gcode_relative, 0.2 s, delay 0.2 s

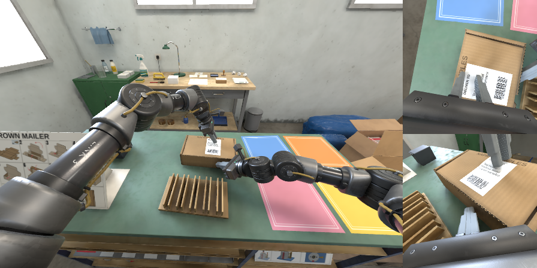R 555 -31 50, 48 67 -56, 81 -58 0, 0. L 693 -5 96, 4 -41 -91, -100 1 -4, 24. Base. Head 6 38. Camera 134 9 560, 78 8 -62, 10 -99 0

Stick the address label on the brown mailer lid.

T1 G91 G1 X-0.4 Y-0.2 Z0.3 A-0.1 B-0.1 C0.1 S0.0
T2 G91 G1 X-8.3 Y0.3 Z0.4 A-0.1 B0.2 C-0.4 S62.0
